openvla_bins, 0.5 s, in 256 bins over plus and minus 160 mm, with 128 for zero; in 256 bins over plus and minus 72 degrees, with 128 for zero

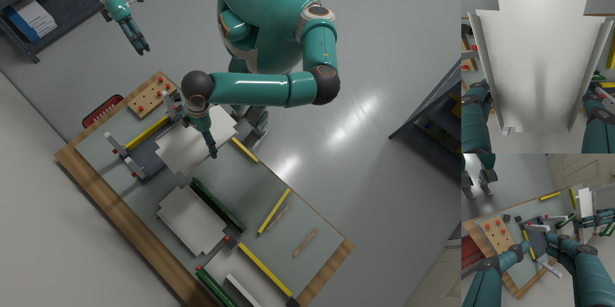R -268 -322 937, 39 69 60, 36 49 -79, 23, tips 0 -21 145, 12 20 147, -12 20 147. L -98 -51 901, -10 41 91, 66 71 -24, 126, tips 0 76 144, 12 -78 144, -12 -77 145. Base. Camera 1092, 1 -34 -94

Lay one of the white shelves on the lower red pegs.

128 128 128 128 128 128 47 128 128 128 128 128 128 128 128 128 70 85 130 128 128 128 246 128 128 128 128 128 128 128 128 128 128 128 128
